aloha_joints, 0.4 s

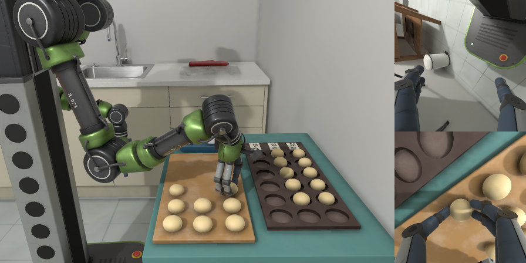R joints 20 11 112 40 -106 121, 511 -308 886, 0 0 -100, -56 -83 0, 35, tips 0 -26 145, 12 26 146, -12 27 146. L joints -4 -52 126 0 -74 -71, 147 129 713, 16 -63 -76, -19 74 -65, 126, tips 0 75 145, 12 -74 147, -12 -74 147. Torso joints 577. Base. Camera 383 -1051 1351, 5 93 -38, 100 -6 -2
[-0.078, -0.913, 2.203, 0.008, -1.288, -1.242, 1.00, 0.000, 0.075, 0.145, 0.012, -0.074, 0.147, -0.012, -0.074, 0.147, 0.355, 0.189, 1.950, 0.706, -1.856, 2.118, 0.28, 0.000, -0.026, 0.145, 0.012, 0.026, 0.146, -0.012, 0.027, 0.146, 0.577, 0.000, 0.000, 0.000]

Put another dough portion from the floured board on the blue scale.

[-0.075, -0.913, 2.203, 0.008, -1.288, -1.245, 1.00, 0.000, 0.075, 0.145, 0.012, -0.074, 0.147, -0.012, -0.074, 0.147, 0.259, 0.215, 2.060, 0.696, -1.910, 2.272, 0.13, 0.000, -0.020, 0.143, 0.012, 0.020, 0.145, -0.012, 0.023, 0.145, 0.577, 0.000, 0.000, 0.000]
